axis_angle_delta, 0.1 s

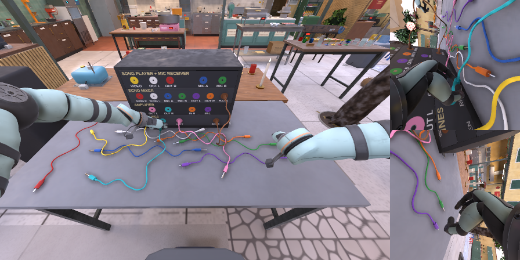R 478 -332 118, 7 -53 -85, 100 4 6, 14, tips 14 21 90, 14 58 91, 5 37 62. L 654 174 49, 52 -4 -85, -1 100 -5, 4, tips 15 -27 91, 15 -48 92, 6 -38 53. Base. Head 0 35. Camera 176 0 522, 70 0 -71, 0 -100 0

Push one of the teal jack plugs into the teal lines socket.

right position: 0.0 0.0 0.0; gripper: 1.4; thumb: 0.0 0.0 0.0; index: 0.0 0.1 0.0; middle: 0.0 0.0 0.0
left position: 0.6 -0.4 0.1; rotation: 0.08 1.00 -0.04 0.9; gripper: 0.0; thumb: 0.2 -1.8 -1.1; index: 0.4 1.7 -1.3; middle: 0.0 0.0 0.1
base: 0.0 0.0 0.0
head: -0.1 0.0
